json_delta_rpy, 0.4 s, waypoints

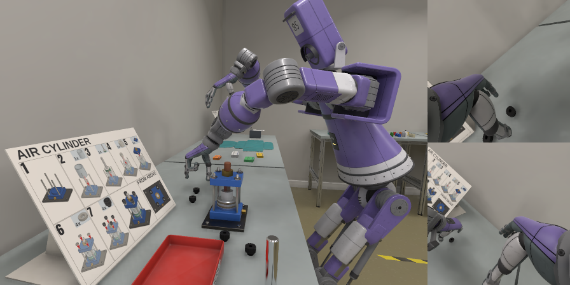R 496 -81 338, 0 0 -100, 100 0 0, 96, tips 15 -12 123, 21 106 124, 4 106 125, -13 107 122. L 589 90 71, 0 0 -100, -95 32 0, 48, tips 15 -4 124, 15 -91 125, 6 -44 71, -10 -41 63. Base. Camera 505 1025 350, 2 -99 -16, -100 -2 0

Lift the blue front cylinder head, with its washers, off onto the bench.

{"right": {"position": {"x": -0.3, "y": 0.2, "z": 0.1}}, "left": {"position": {"x": -65.9, "y": 121.0, "z": 89.4}, "rotation": {"roll": 0.0, "pitch": 0.2, "yaw": 5.3}, "grip": 0.74, "thumb": {"thumb_x": 0.0, "thumb_y": 17.0, "thumb_z": -1.0}, "index": {"index_x": 0.0, "index_y": -15.0, "index_z": -1.0}, "middle": {"middle_x": 0.0, "middle_y": 0.7, "middle_z": 3.0}, "ring": {"ring_x": 0.0, "ring_y": 1.5, "ring_z": 2.2}}, "base": {"forward": -0.1, "left": 0.1, "turn_left": 0.0}}
